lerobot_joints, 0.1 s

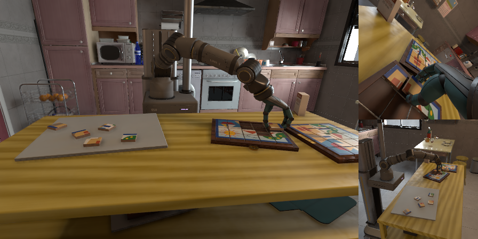R joints -7 62 48 63 -19 36 -38, 531 386 855, 2 5 -100, 30 95 6, 41, tips 13 12 104, 18 65 105, 3 66 105. Torso joints 490. Base. Camera 1123 -36 1095, -93 12 -33, 12 99 2
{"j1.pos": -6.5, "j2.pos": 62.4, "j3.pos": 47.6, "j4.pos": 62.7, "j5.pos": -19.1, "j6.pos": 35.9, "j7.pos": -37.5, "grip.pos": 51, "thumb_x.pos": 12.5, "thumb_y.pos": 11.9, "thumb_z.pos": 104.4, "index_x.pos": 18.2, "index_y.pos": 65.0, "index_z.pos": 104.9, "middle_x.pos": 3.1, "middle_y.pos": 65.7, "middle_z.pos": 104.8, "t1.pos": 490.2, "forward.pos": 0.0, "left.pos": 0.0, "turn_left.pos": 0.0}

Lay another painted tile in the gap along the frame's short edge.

{"j1.pos": -6.4, "j2.pos": 62.4, "j3.pos": 47.6, "j4.pos": 63.3, "j5.pos": -19.4, "j6.pos": 35.3, "j7.pos": -38.0, "grip.pos": 32, "thumb_x.pos": 12.6, "thumb_y.pos": 16.5, "thumb_z.pos": 103.8, "index_x.pos": 18.0, "index_y.pos": 62.3, "index_z.pos": 104.4, "middle_x.pos": 3.1, "middle_y.pos": 64.0, "middle_z.pos": 104.4, "t1.pos": 490.2, "forward.pos": 0.0, "left.pos": 0.1, "turn_left.pos": 0.0}
